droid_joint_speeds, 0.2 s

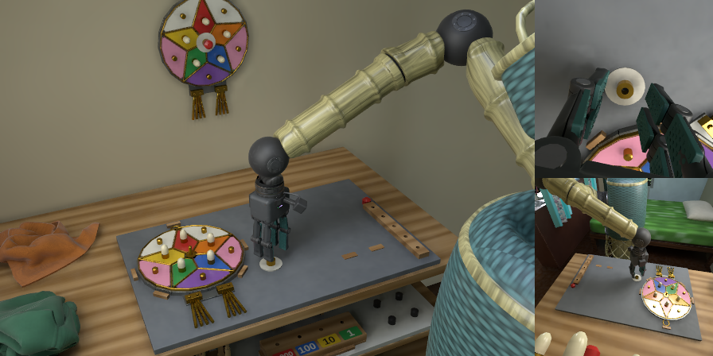R joints 123 17 57 108 -63 -62 58, 652 61 849, 0 1 -100, -29 96 1, 44. Torso joints 487. Camera -221 667 1626, 72 -49 -49, -58 -81 -3

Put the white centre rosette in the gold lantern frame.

[-0.08, -0.03, -0.04, 0.00, -0.08, 0.07, 0.04, 0.61, -0.004]
